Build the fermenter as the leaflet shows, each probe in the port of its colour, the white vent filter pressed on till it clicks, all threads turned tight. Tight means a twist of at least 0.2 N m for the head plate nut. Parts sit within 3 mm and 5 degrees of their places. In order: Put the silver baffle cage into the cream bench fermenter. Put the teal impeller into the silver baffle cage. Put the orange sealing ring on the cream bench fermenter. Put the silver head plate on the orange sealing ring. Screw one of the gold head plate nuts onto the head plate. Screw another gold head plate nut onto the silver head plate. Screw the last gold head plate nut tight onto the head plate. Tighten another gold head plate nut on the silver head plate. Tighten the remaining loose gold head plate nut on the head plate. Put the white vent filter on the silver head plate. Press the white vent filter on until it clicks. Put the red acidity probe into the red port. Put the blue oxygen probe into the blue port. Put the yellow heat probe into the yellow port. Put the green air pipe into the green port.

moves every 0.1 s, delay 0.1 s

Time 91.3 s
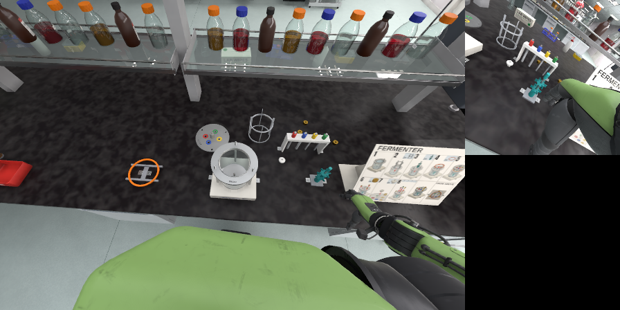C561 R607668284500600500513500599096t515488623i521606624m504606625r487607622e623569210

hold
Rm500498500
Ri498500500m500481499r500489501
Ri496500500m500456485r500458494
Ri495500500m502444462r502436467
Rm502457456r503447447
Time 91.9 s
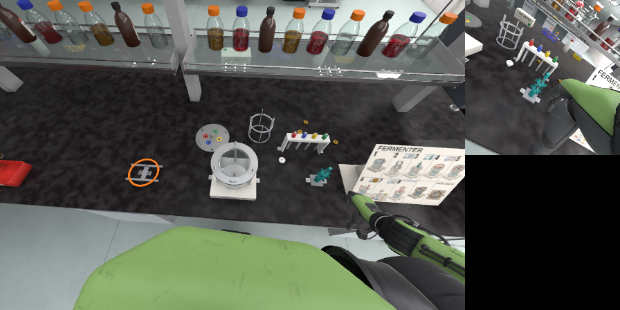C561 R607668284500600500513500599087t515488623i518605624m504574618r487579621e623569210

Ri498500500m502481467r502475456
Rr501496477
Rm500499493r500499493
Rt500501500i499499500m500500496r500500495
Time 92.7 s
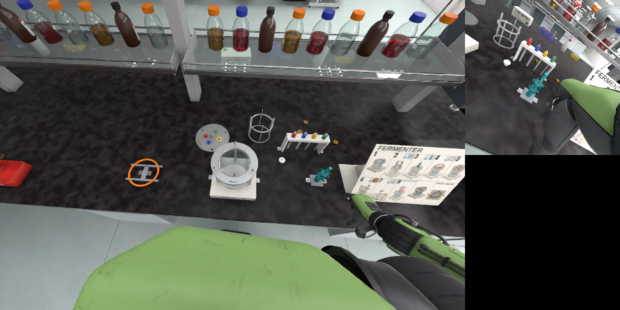C561 R608667285503600501516499599057t515497624i515595625m506544575r490540567e622570209

R509492512502510490500t500513500i500487500
R510491515502511489500t500514500i500488500
R510490517502511490500t500513500i500488500
R510491517501512491500t500511500i500488500
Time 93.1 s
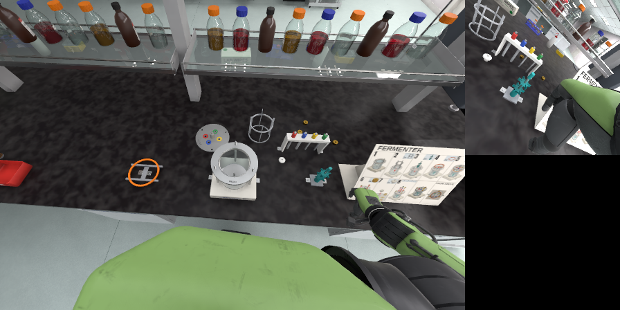C561 R613664290518598502529493595033t515514624i515579625m506544575r490540566e618579205

R510492515500510492500t500509500i500490500
R507494513500508494500t500507500i500495500
R505496509500505497500t500502500i500497500
R502499505t500503500i500498500
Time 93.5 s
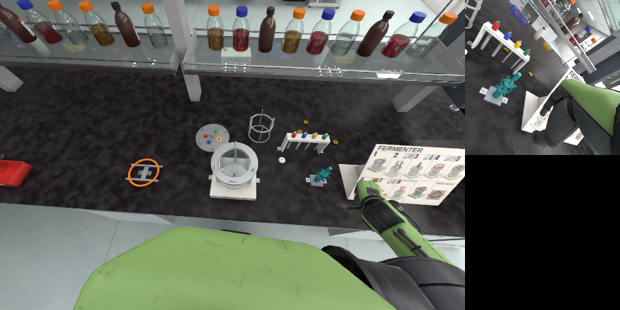C561 R617661295527596499540489591017t515524624i515569625m506544575r490540566e611592205

R501500502500500499500t501506499i501492499m500500499r500501499
Rt500502500i500499500
R500499500t500507498i500493498
Rt499498500i499503500
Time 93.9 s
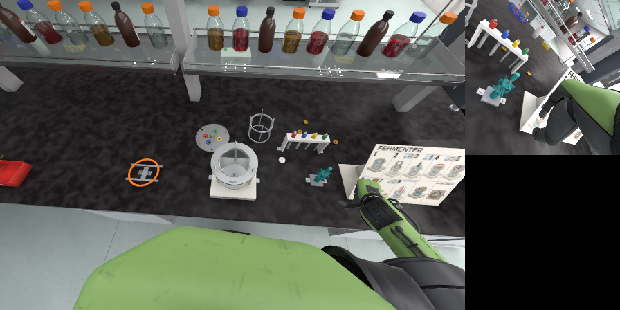C561 R617661296528596499541489591011t516528624i516565625m506544574r490541566e610594205

Rm500500501r500500501 B504500505
B513500518
Rt500498501 B526501536
R499501505 B537502553
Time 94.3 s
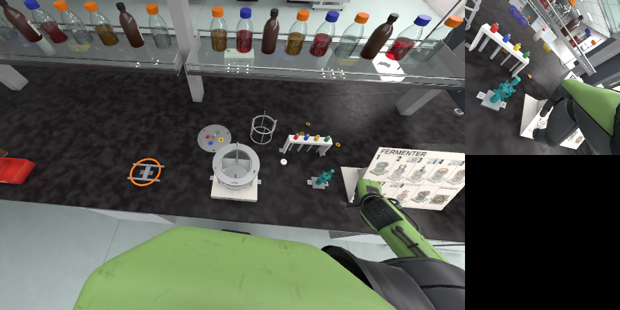C561 R617661297528596500541488591014t515527624i515567625m506544575r490541566e610594205

R499502507 B546503564
B550503569
B551503569
B547503564
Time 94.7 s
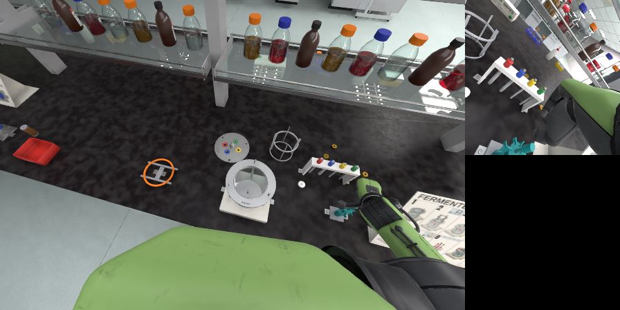C561 R617661296528596499541489591014t515526625i515567625m506544575r490541566e608595199

B539502555
B528501540
B515501521
R500498496 B505500512
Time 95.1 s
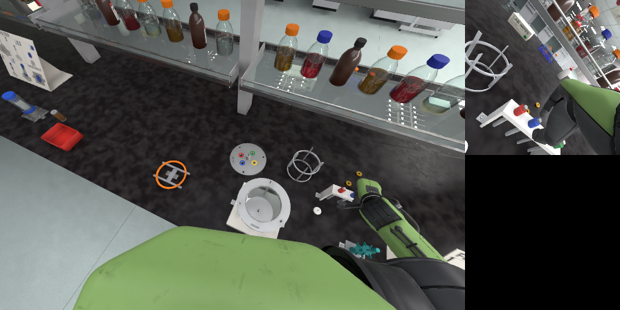C561 R617661296528596499541489591014t515526625i515567625m506544575r490541566e609595202

R500498495 B500500520
B499500539
B500500555
B500500561
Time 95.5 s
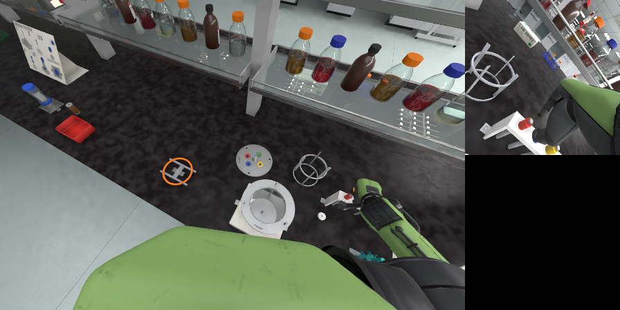C561 R617661297528596500541489591014t515526625i515567625m506544575r490541566e609595205

R499501503 B500500558
B500500546
B500500527
R500499498
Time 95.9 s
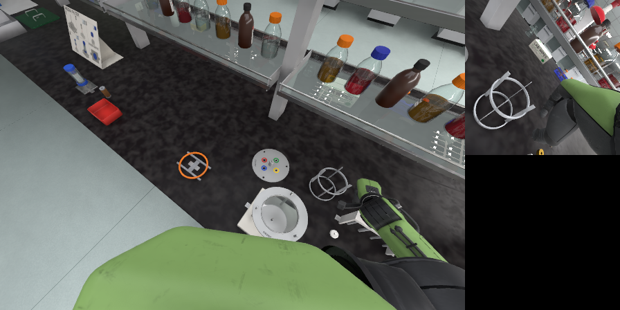C561 R617661296528596499541489591014t515526625i515567625m506544575r490541566e609595203

R501500499
hold
hold
hold
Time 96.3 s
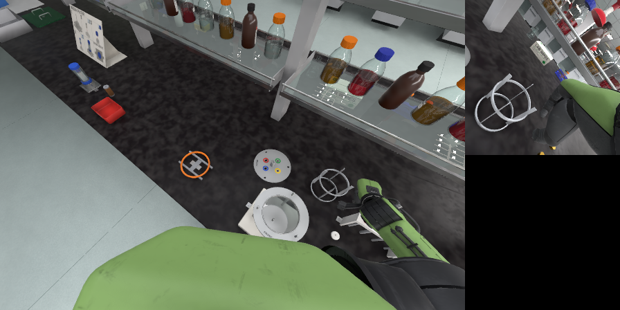C561 R617661296528596499541489591014t515526625i515567625m506544575r490541566e610594205

R503500504499503499500
R507501509498506497500
R510501517497509496500
R513500523495511497500
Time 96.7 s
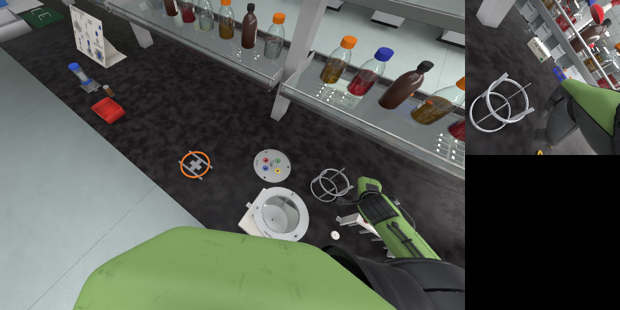C561 R619661298530595496545490588014t515526625i515567625m506544575r490541566e607599207

R515498527493512497500
R515497527492510498500
R512496523492508500500
R510495517494506500500
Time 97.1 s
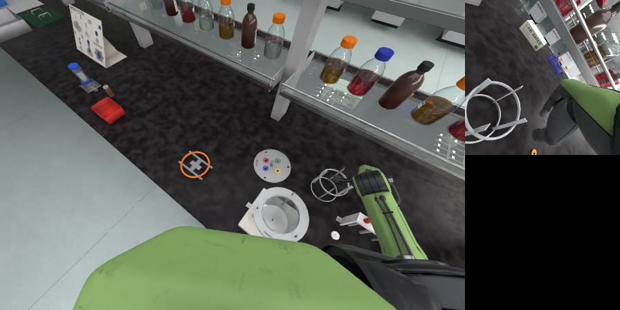C561 R625661308531593482558496581014t515526625i515567625m506544575r490541566e598613220

R506496509497503500500
hold
hold
hold
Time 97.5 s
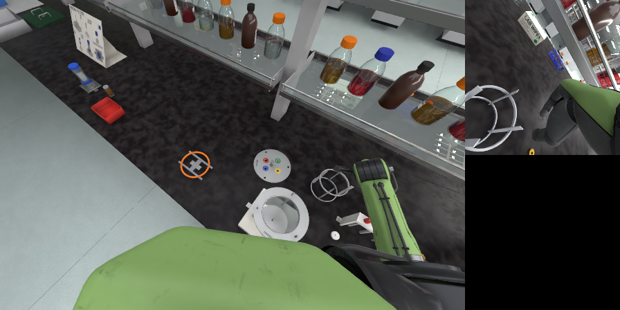C561 R626660311530593477561500579014t515526625i515567625m506544575r490541566e596616229

R501508498501500501500
R502517498502500502500
R502524497502500503500
R501526497503500503500
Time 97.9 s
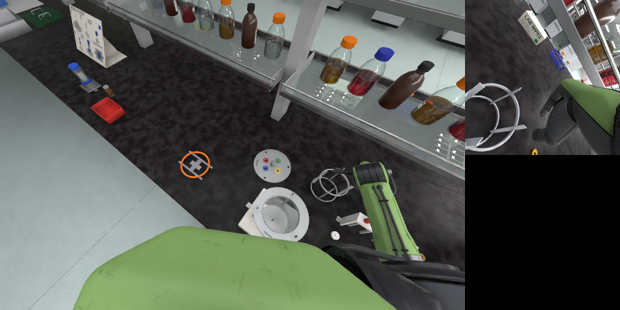C561 R627664311528593478561500579014t515526625i515567625m506544575r490541566e596617228

R500525498503500503500
R500521499502500503500
R500517500502500502500
R500514500502500502500
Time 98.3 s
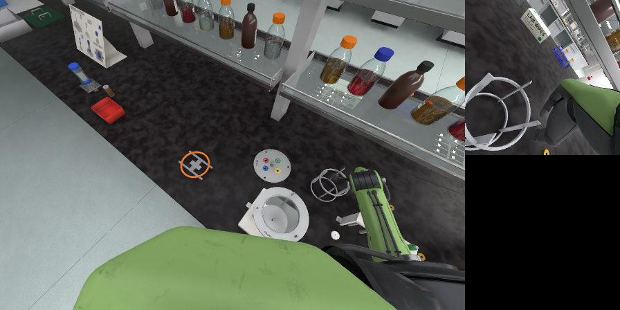C561 R627674310524595481561500579014t515526625i515567625m506544575r490541566e593618227

hold
R500503500
R500500500
hold
hold
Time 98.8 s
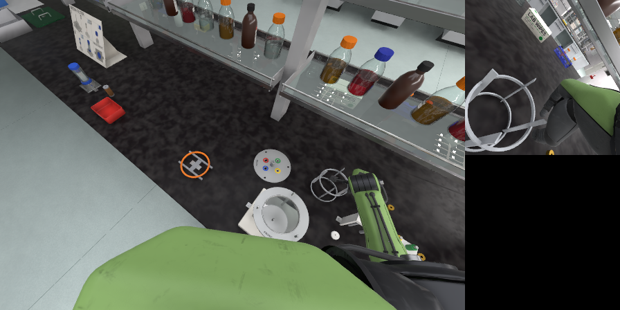C561 R627677310523596483561500579014t515526625i515567625m506544575r490541566e592619226

hold
Rt500506500i500497501
hold
Rt500506500i500496500
Rt500505500i500493500
Rt500505500i501493500
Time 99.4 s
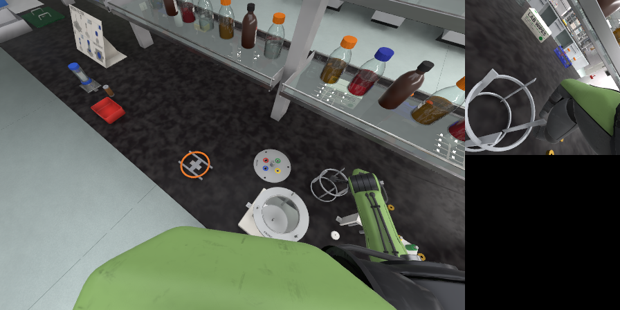C561 R627677310523596483561500579008t515531625i515564626m506544575r490541566e592619226

Rt500505500i501494500
Rt500505500i501493500
Rt500505500i501494500
Rt500502499i501494499
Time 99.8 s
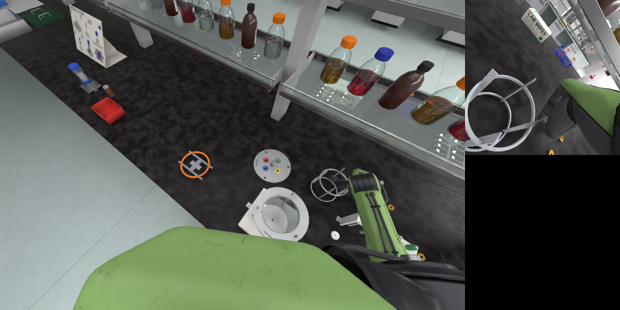C561 R627677310523596483561500579000t515536625i516557626m506544575r490541566e592619226

Rt501505498i501495498m500500499r500500499
Rt501509496i501492496m500500497r500500497
Rt501513495i501489495
Ri502489495m500500497r500500497
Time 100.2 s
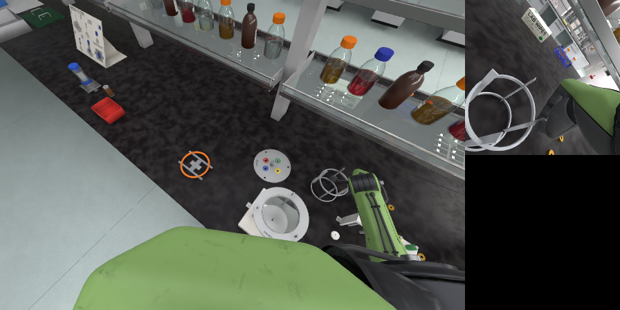C561 R627677310523596483561500579000t515539624i517552625m506544574r490541565e592619226

Rm500500497r500500497
Rm500500497
Rm500500497r500500497
Rm500500497r500501497
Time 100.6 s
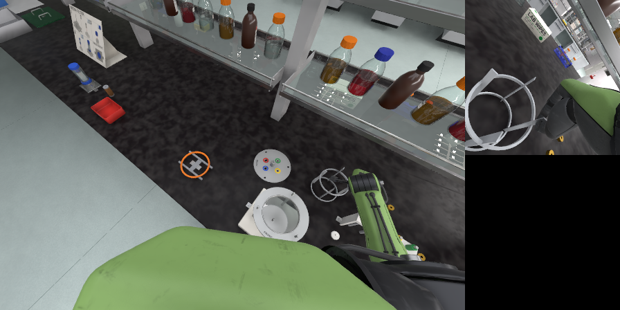C561 R627677310523596483561500579000t515540623i517552625m506544569r490541561e592619226

R499499501
Rt501510497m500500497r500501497
hold
Rm500500497r500501498
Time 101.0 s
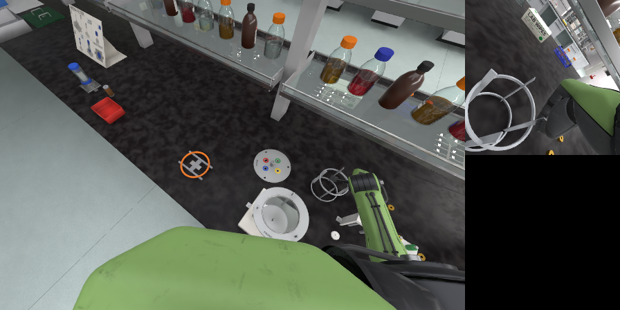C561 R627677310523596483561500579000t515540624i518552625m506544566r490542558e592619226

hold
R499499501
R496496503t501511496m500501499r500501499
R493492506
R489488510500500501500
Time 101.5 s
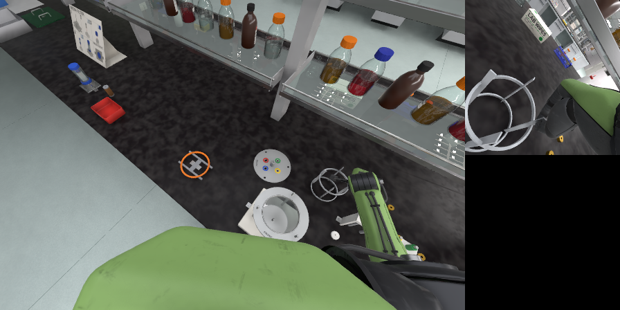C561 R626676311523596483561500579000t515540624i518552625m506545563r490543556e592619227

R486485511
R484484512501500502500
R483485512502500502500
R483487513502500503500
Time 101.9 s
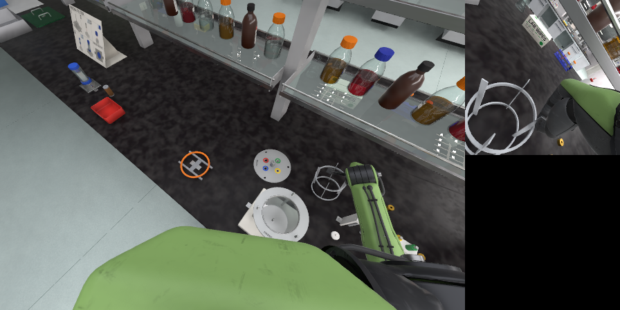C561 R621670315521596483562500579000t516540624i518552625m506545563r490544556e590620229

R483488513502499503500
R482489513502500503500
R483489514503500503500
R486490511502500503500
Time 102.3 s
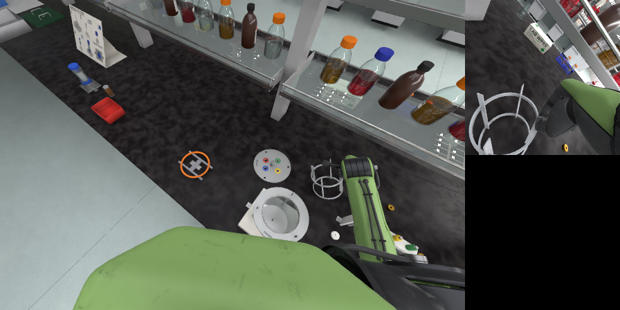C561 R614666321517598486561500579000t515540624i518552625m506545563r490544556e587622233

R490490507
R494484503500500500500
R497479501499500499500
R499477500498500498500
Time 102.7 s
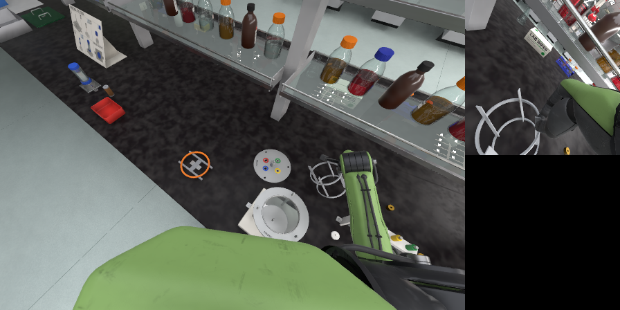C561 R610661323516598488561500579000t515540624i518552625m506545563r490544556e586623236

R499481500498500498500
R499488501
hold
hold
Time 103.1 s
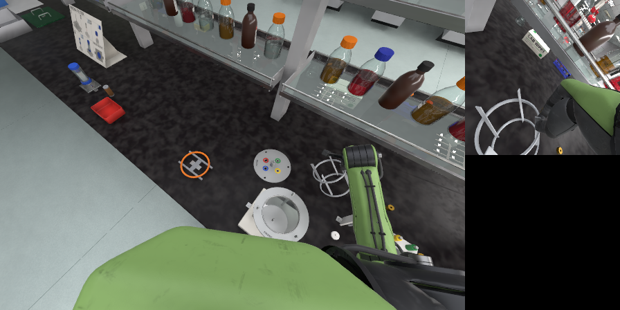C561 R610654324518597486561500579000t515540624i518552625m506545563r490544556e587622238

hold
hold
hold
R499500499
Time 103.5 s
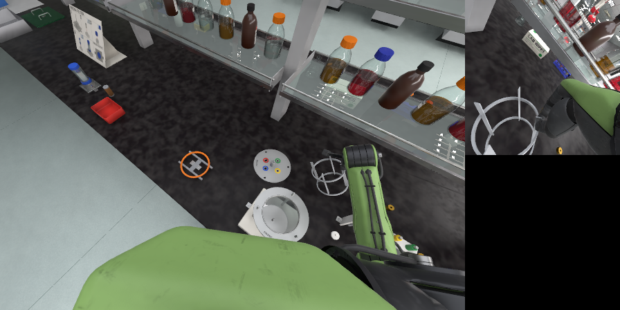C561 R610654324518597486561500579000t515540624i518552625m506545563r490544556e587622238

hold
hold
hold
R495494505500499500500
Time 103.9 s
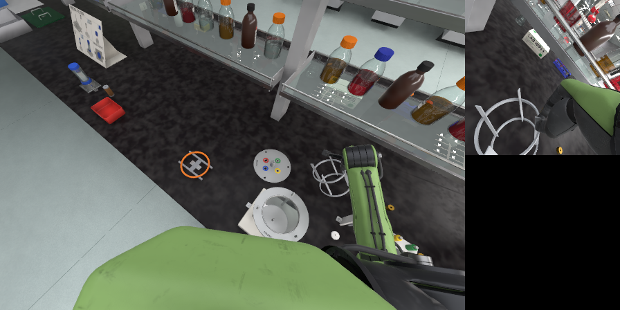C561 R610655323518597486561500579000t515540624i518552625m506545563r490544556e587622238

R490488509500497501500
R485481515501496501500
R482475519501495501500
R477468523502494502500t503511496
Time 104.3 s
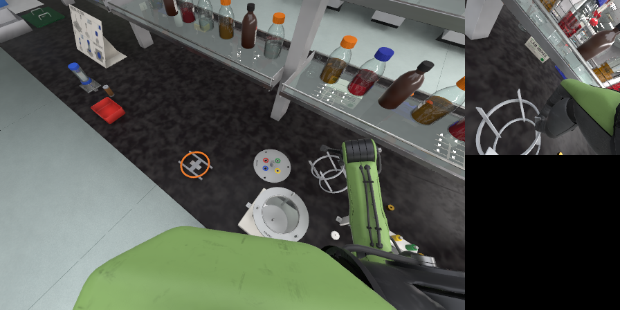C561 R606650328518598487558500581000t515540624i518552625m506545563r490544556e585623242

R473464526502492502500
R470461528502491503500
R469459528501491503500
R469458527501491503500
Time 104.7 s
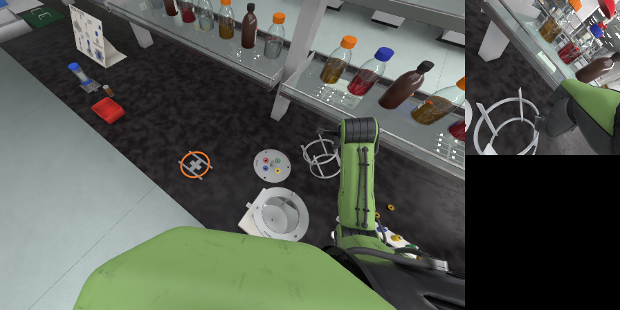C561 R596635338516598491549500587000t516540624i518552625m506545563r490544556e579624255

R469458526502490503500
R469458525502490503500
R469458524501489503500
R469459524501489503500
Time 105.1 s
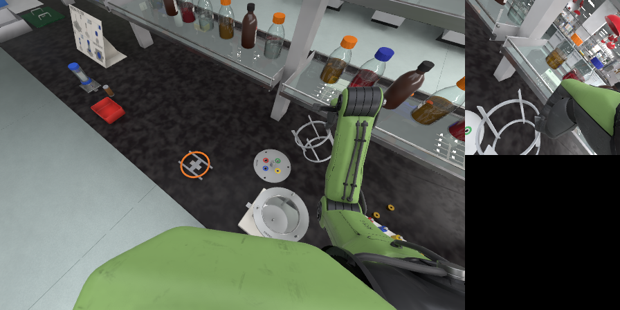C561 R584618349513599496536500593000t516540624i518552625m506545563r490544556e571620272

R470463522501489502500
R474468519501490502500
R479474515501491501500
R484481511501493501500
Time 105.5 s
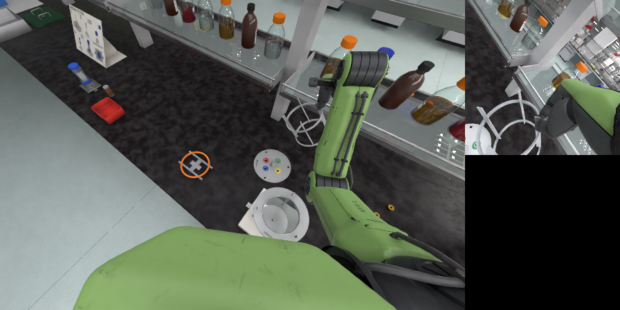C561 R573604358510599498522499598000t516540624i518552625m506545563r490544556e563613287

R488487508501494500500
R493493505
hold
R499499500
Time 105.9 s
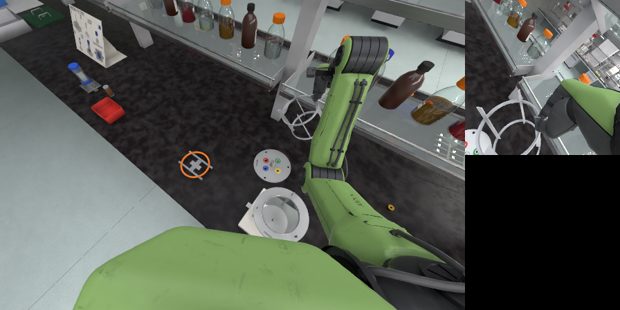C561 R569600361510599500515499599000t516540624i518552625m506545563r490544556e559609292

hold
hold
hold
R499499499
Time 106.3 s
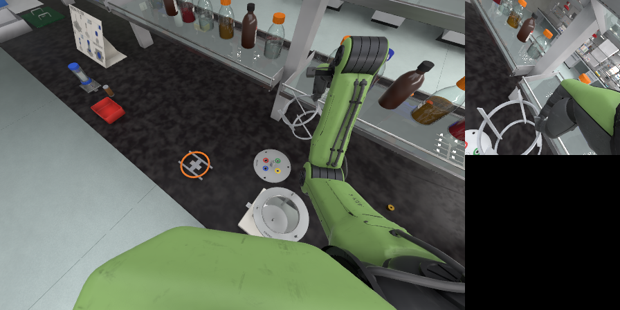C561 R569600361510599500515498599000t516540624i518552625m506545563r490544556e559609292

R500498499
R500498499
hold
hold
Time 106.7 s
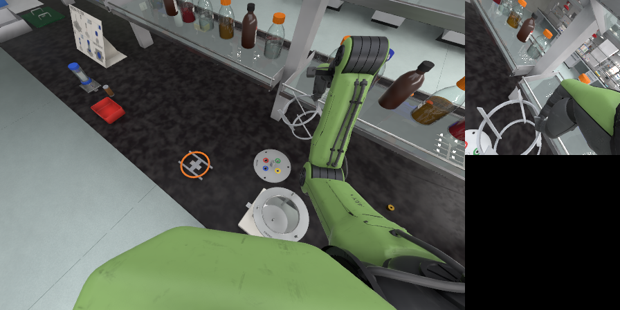C561 R569600361510599500515498599000t516540624i518552625m506545563r490544556e559609292

B499500502
B496500507
B490500515
B484500523
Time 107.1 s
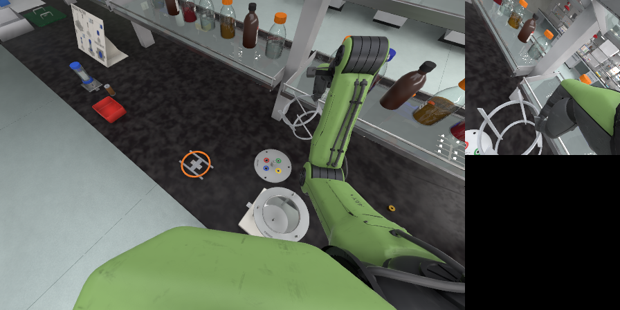C561 R569600360510599500515499599000t516540624i518552625m506545563r490544556e559609292

R498498498 B479499531
B475499539
R498498499 B470499545
B465498551
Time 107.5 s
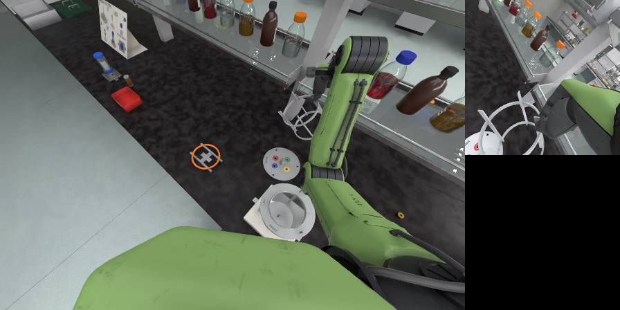C561 R569600361510599500515499599000t516540624i518552625m506545563r490544556e560609293

B460498559
B456497564
R498498498 B453497568
B450497574
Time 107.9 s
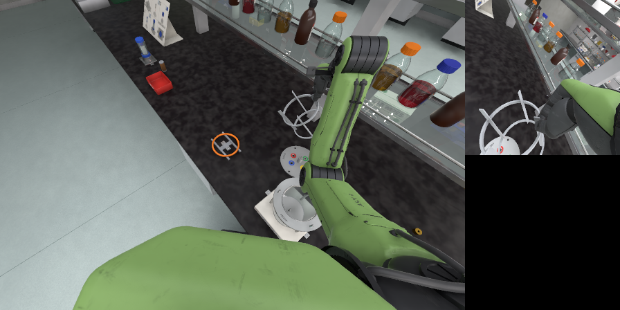C561 R568600361510599500515499599000t516540624i518552625m506545563r490544556e561609293

B447496578
R500499499500500500500 B445496582
B443495584
B441495586
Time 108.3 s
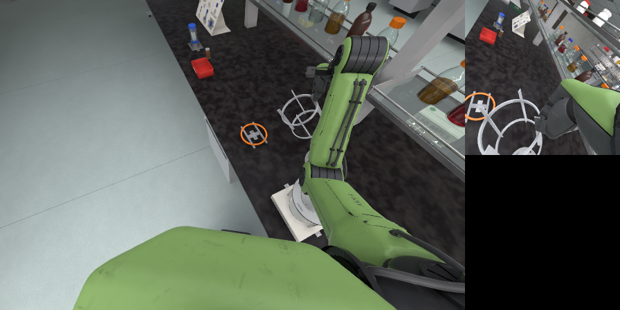C561 R568600361510599500515499599000t516540624i518552625m506545563r490544556e562609293

B440495588
B440495588
B440495588
R500499500 B440495588
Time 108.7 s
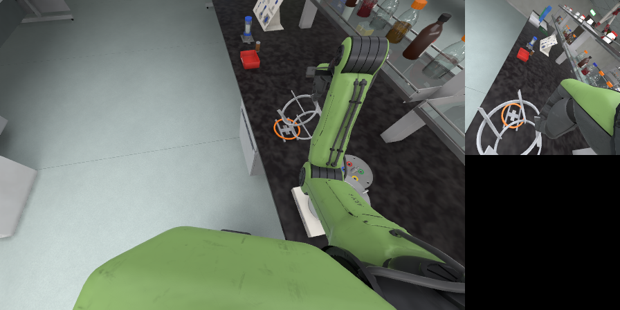C561 R568600361510599500515499599000t516540624i518552625m506545563r490544556e562609294

B441495586
B442495585
B444495581
B447496577
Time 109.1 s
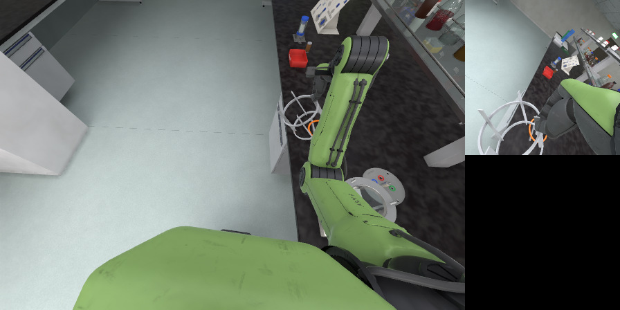C561 R568600361510599500515499599000t516540624i518552625m506545563r490544556e562609294

B450496573
B454496568
B457496563
B461497556
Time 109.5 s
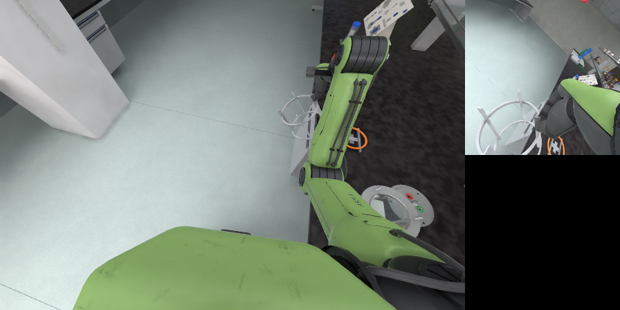C561 R568600361510599500515498599000t516540624i518552625m506545563r490544556e561609294

B464497549
R501499500 B469498543
B474498535
B480499527
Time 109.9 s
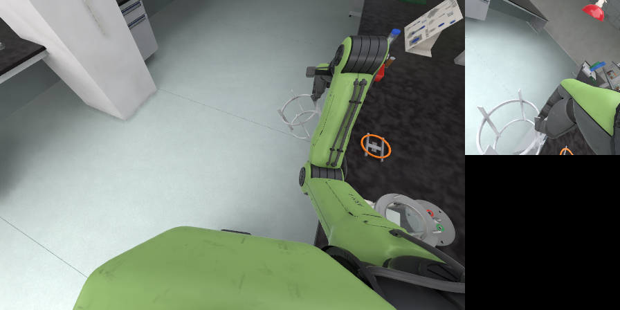C561 R568600361510599500515498599000t516540624i518552625m506545563r490544556e560609294

R501500501 B485499521
B490499514
hold
B499499499
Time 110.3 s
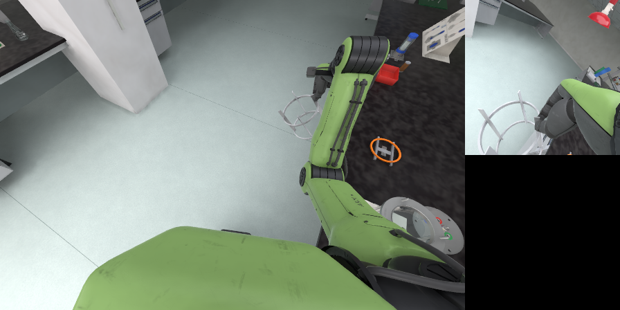C561 R569600361510599500515498599000t516540624i518552625m506545563r490544556e559609293

B501499490
B501499479
R501499499 B500499466
B500499456
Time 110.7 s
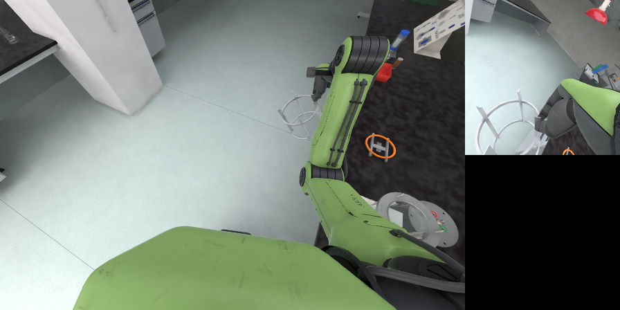C561 R569600360510599500515499599000t516540624i518552625m506545563r490544556e559609293

B500499446
R500498498500500500500 B500499438
R500499499 B499499431
B499499424
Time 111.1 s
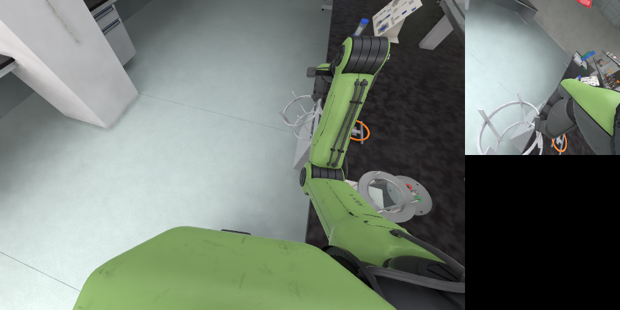C561 R569600360511599500515499599000t516540624i518552625m506545563r490544556e558609294

B500499419
B500499416
R501499499 B499499415
B499499416
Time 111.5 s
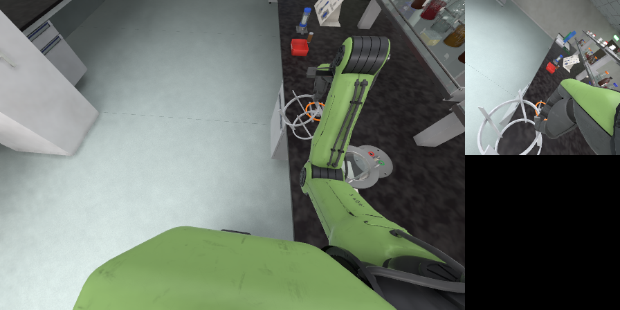C561 R569600360511599500515499599000t516540624i518552625m506545563r490544556e557609294

B499499417
R499498499 B499499420
B499499425
B499499431
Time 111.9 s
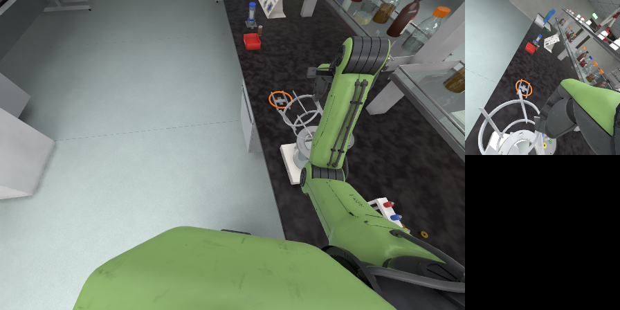C561 R569600360511599500515499599000t516540624i518552625m506545563r490544556e557609294

B499498439
R499499500 B499498447
B499498456
B499498467
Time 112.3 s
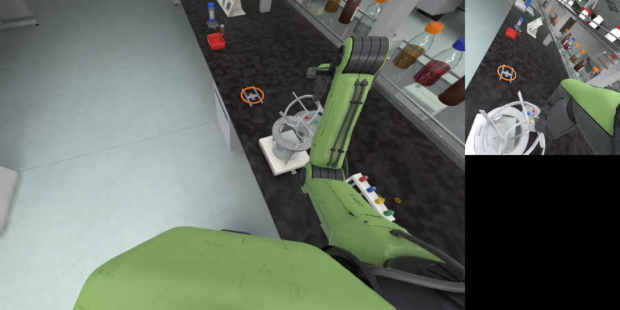C561 R569600360511599500515499599000t516540624i518552625m506545563r490544556e558609293

R498499500 B499498478
B500498488
R498499501
hold
